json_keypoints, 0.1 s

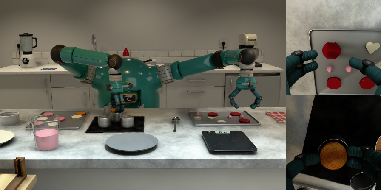R 473 -26 51, 0 1 -100, 92 39 1, 43, tips 0 -31 130, 12 29 131, -12 29 131. L 517 566 73, 1 0 -100, -2 -100 0, 54, tips 0 36 133, 12 -35 134, -12 -35 134. Base. Camera 2003 127 448, -98 -2 -21, -2 100 -1
{"right": {"points": [472.2, -27.2, 170.5, 443.6, -38.6, 50.3, 501.5, -14.1, 50.7], "thumb": [0.0, -30.9, 129.7], "index": [11.5, 29.0, 130.8], "middle": [-11.5, 29.2, 131.0]}, "left": {"points": [516.5, 565.3, 193.0, 516.5, 528.7, 72.9, 518.2, 602.7, 73.1], "thumb": [0.0, 36.0, 133.3], "index": [11.5, -35.1, 134.5], "middle": [-11.5, -35.1, 134.5]}, "base": [0.0, 0.0, 0.000]}

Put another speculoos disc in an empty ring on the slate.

{"right": {"points": [471.8, -25.2, 170.6, 444.9, -35.8, 50.5, 499.5, -12.7, 50.8], "thumb": [0.0, -28.9, 129.3], "index": [11.5, 27.3, 130.5], "middle": [-11.5, 27.5, 130.6]}, "left": {"points": [516.5, 565.3, 192.9, 516.5, 528.8, 72.7, 518.2, 602.7, 73.0], "thumb": [0.0, 35.5, 133.5], "index": [11.5, -35.2, 134.4], "middle": [-11.5, -35.2, 134.4]}, "base": [-0.2, 0.0, 0.000]}
